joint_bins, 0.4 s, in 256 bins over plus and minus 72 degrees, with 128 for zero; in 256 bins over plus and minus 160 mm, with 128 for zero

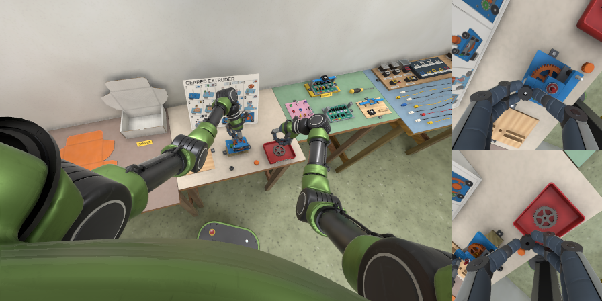R joints 4 21 68 52 -82 95, 620 -144 133, 5 20 -98, -23 -95 -21, 16, tips 0 -18 145, 12 15 147, -12 16 147. L joints -9 34 48 33 -102 58, 609 85 116, 2 1 -100, -66 -75 -2, 15, tips 0 17 144, 12 -15 146, -12 -16 146. Torso joints 826. Base. Head 13 63. Camera 97 13 961, 44 10 -89, 22 -98 0

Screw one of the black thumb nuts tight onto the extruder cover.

128 128 128 128 128 128 2 128 128 128 128 128 128 128 128 128 120 143 101 83 120 51 1 128 128 128 128 128 128 128 128 128 128 128 128 128 128 128
